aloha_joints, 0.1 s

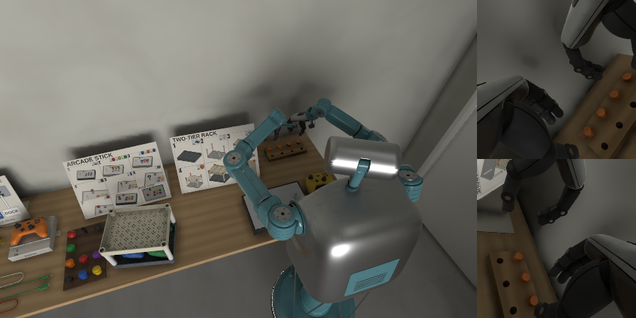R joints 83 20 -54 80 58 -79 13, 634 -73 189, 0 0 -100, 82 57 0, 42, tips 15 18 124, 21 75 125, 4 76 125. L joints 98 19 -77 82 59 -76 48, 631 45 207, 0 0 -100, -97 26 0, 43, tips 15 -18 125, 21 -76 126, 4 -76 126. Torso joints 237. Base. Camera -322 483 1207, 64 -16 -75, -28 -96 -3
[1.718, 0.340, -1.349, 1.434, 1.033, -1.329, 0.834, 0.44, 0.015, -0.018, 0.125, 0.021, -0.076, 0.126, 0.004, -0.076, 0.126, 1.445, 0.357, -0.948, 1.402, 1.007, -1.371, 0.233, 0.43, 0.015, 0.018, 0.124, 0.021, 0.075, 0.125, 0.004, 0.076, 0.125, 0.237, 0.000, 0.000, 0.000]

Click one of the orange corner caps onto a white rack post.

[1.629, 0.282, -1.377, 1.274, 0.969, -1.199, 0.770, 0.45, 0.016, -0.018, 0.125, 0.021, -0.076, 0.126, 0.004, -0.076, 0.126, 1.395, 0.307, -0.966, 1.227, 0.978, -1.238, 0.122, 0.44, 0.015, 0.018, 0.124, 0.021, 0.074, 0.125, 0.004, 0.075, 0.125, 0.237, 0.000, 0.000, 0.000]
